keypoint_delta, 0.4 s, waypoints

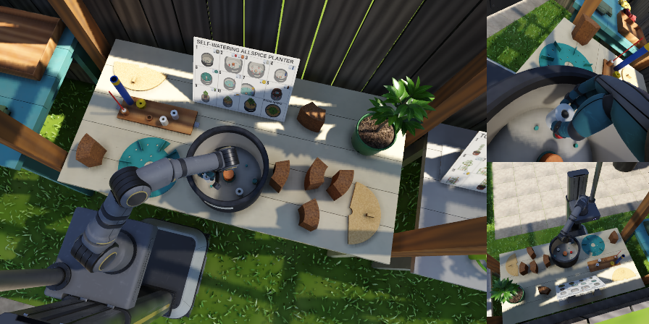R -136 1220 302, 8 97 -23, -89 17 42, 24, tips 13 21 104, 18 57 105, 3 57 105. Base. Camera 1395, 0 96 28, 100 0 0

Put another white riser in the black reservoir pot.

R500595498489503507515498494t501512497i499491498m500496499
